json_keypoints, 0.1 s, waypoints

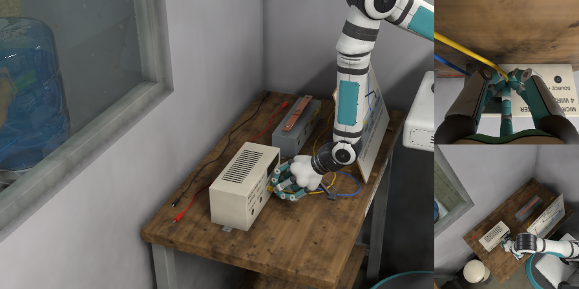R 483 240 49, 74 0 -68, 54 59 59, 9, tips 0 -14 146, 13 -2 145, 7 9 144, -8 10 144, -10 -4 143. Base. Camera -14 1611 1069, 39 -77 -51, -91 -42 -5
{"arm": {"points": [395.3, 239.1, 130.1, 475.6, 231.1, 40.2, 491.4, 248.2, 57.4], "thumb": [0.0, -13.7, 145.9], "index": [12.7, -2.1, 145.2], "middle": [6.6, 9.4, 144.4], "ring": [-7.7, 9.5, 143.9], "little": [-9.9, -3.9, 143.2]}, "base": [0.0, 0.0, 0.000]}

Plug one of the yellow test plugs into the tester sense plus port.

{"arm": {"points": [391.6, 238.4, 133.1, 460.9, 219.3, 31.6, 497.1, 258.4, 70.3], "thumb": [0.0, -31.7, 146.4], "index": [30.5, -10.4, 146.2], "middle": [17.9, 24.7, 146.5], "ring": [-18.0, 24.5, 146.1], "little": [-29.8, -9.5, 146.4]}, "base": [-0.3, 0.0, 0.000]}
